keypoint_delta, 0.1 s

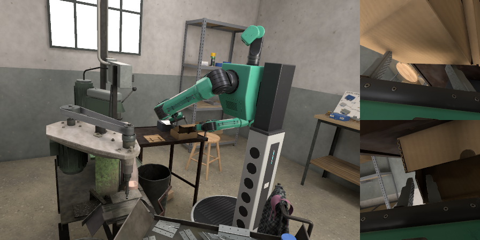R 182 566 1780, -46 38 80, -88 -8 -47, 23. L 62 566 1809, 49 81 31, -87 48 14, 104. Base. Camera 836, 3 27 96, 100 -9 0

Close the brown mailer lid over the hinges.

R500499500504501502496501497 L500501499501501498501501498 B500500500
